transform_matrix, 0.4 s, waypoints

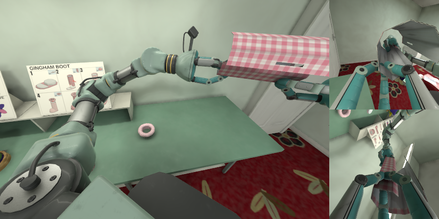R 472 -89 505, -9 100 -4, -30 1 95, 0, tips 0 -6 145, 4 3 145, -9 2 146. L 471 46 508, 21 -98 -1, -75 -17 64, 0, tips 0 8 146, 5 -6 145, -6 -3 146. Base. Head 30 40. Camera 100 42 631, 66 38 -65, 50 -87 0
right matrix: -0.949 -0.301 -0.089 0.472 -0.097 0.011 0.995 -0.089 -0.298 0.954 -0.040 0.505; gripper: 0.000; thumb: 0.000 -0.006 0.145; index: 0.004 0.003 0.145; middle: -0.009 0.002 0.146
left matrix: 0.625 -0.751 0.211 0.471 0.123 -0.172 -0.977 0.046 0.771 0.637 -0.015 0.508; gripper: 0.000; thumb: 0.000 0.008 0.146; index: 0.005 -0.006 0.145; middle: -0.006 -0.003 0.146
base: 0.000 0.000 0.000
head: 0.522 0.699

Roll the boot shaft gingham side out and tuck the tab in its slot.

right matrix: -0.950 -0.300 -0.087 0.472 -0.095 0.012 0.995 -0.089 -0.297 0.954 -0.040 0.505; gripper: 0.022; thumb: 0.000 0.013 0.133; index: -0.019 -0.011 0.125; middle: 0.019 -0.010 0.125
left matrix: 0.937 -0.280 0.210 0.474 0.196 -0.076 -0.978 0.047 0.290 0.957 -0.016 0.497; gripper: 0.008; thumb: 0.000 0.013 0.146; index: 0.010 -0.008 0.145; middle: -0.010 -0.005 0.146
head: 0.520 0.701
